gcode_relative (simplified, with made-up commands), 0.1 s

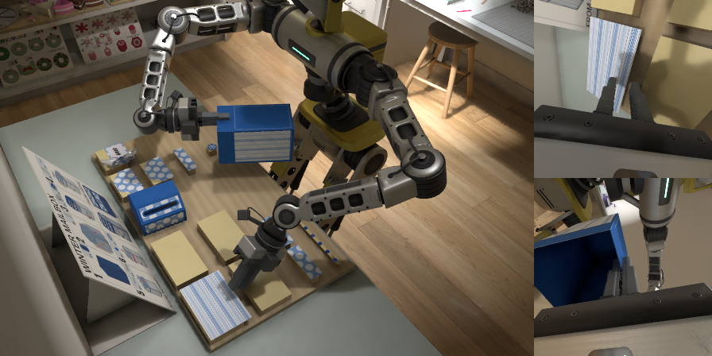R 338 -21 196, -87 50 0, 0 0 100, 2. L 538 365 63, 61 0 -79, -79 1 -61, 21. Base. Camera 854 924 1018, -41 -59 -70, -83 56 2

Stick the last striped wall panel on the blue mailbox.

T1 G91 G1 X0.0 Y0.0 Z0.0 A0.0 B0.0 C0.0 S0.0
T2 G91 G1 X1.4 Y0.2 Z-1.6
